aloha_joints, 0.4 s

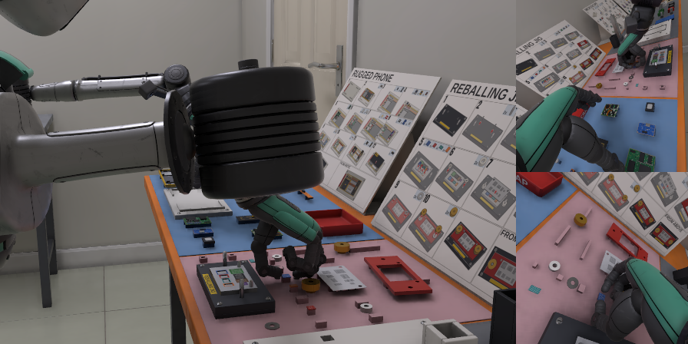R joints 118 19 -102 109 62 -83 99, 516 40 1, -8 1 -100, 99 -10 -8, 5, tips 18 32 106, 18 62 108, 7 43 74, -10 40 66, -21 39 59. L joints 113 97 -90 111 132 -60 -44, 478 321 89, 0 -30 -96, -63 75 -23, 96, tips 15 12 123, 21 -106 124, 4 -106 125, -13 -107 122, -28 -104 102. Torso joints 98. Base. Camera 276 -734 335, 24 95 -21, 97 -25 0
[1.974, 1.692, -1.573, 1.933, 2.307, -1.055, -0.767, 1.00, 0.015, 0.012, 0.123, 0.021, -0.106, 0.124, 0.004, -0.106, 0.125, -0.013, -0.107, 0.122, -0.028, -0.104, 0.102, 2.055, 0.328, -1.776, 1.895, 1.080, -1.446, 1.733, 0.06, 0.018, 0.032, 0.106, 0.018, 0.062, 0.108, 0.007, 0.043, 0.074, -0.010, 0.040, 0.066, -0.021, 0.039, 0.059, 0.098, 0.000, 0.000, 0.000]

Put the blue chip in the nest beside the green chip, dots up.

[1.974, 1.692, -1.573, 1.932, 2.307, -1.055, -0.768, 1.00, 0.015, 0.012, 0.123, 0.021, -0.106, 0.124, 0.004, -0.106, 0.125, -0.013, -0.107, 0.122, -0.028, -0.104, 0.102, 2.055, 0.328, -1.776, 1.894, 1.080, -1.446, 1.733, 0.01, 0.017, 0.035, 0.105, 0.019, 0.056, 0.106, 0.007, 0.044, 0.073, -0.010, 0.040, 0.065, -0.021, 0.039, 0.059, 0.098, 0.000, 0.000, 0.000]
